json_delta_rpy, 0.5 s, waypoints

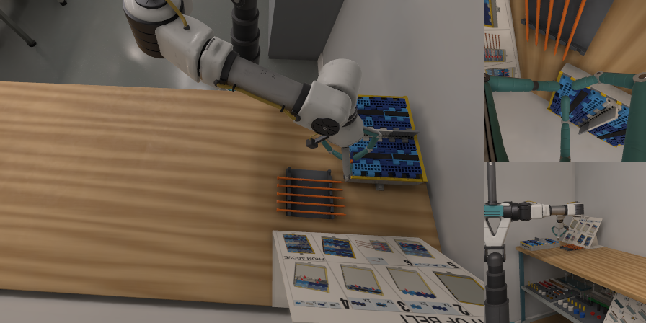R 657 -469 82, 51 2 -86, -32 93 -16, 21, tips 0 -16 167, 16 9 167, -14 8 167. Base. Camera 511 -807 682, -19 28 -94, 84 54 0

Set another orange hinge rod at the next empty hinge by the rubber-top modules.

{"arm": {"position": {"x": -55.6, "y": -60.7, "z": -13.4}, "rotation": {"roll": -11.5, "pitch": 19.1, "yaw": 1.2}, "grip": 0.11, "thumb": {"thumb_x": 0.0, "thumb_y": 0.4, "thumb_z": 0.9}, "index": {"index_x": -2.6, "index_y": -1.4, "index_z": -0.6}, "middle": {"middle_x": 0.5, "middle_y": -0.4, "middle_z": 0.9}}, "base": {"forward": -0.1, "left": -0.1, "turn_left": 0.0}}
